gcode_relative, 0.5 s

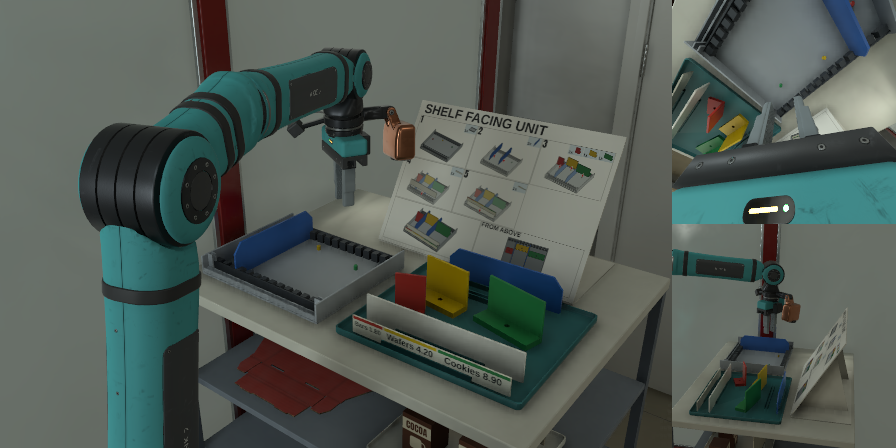R 655 269 156, 0 0 -100, 41 91 0, 28. Camera -188 -601 658, 62 66 -42, 72 -69 -2

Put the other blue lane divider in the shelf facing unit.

G91 G1 X42.2 Y-91.6 Z-10.7 A-0.1 B0.1 C-19.9 S28.3
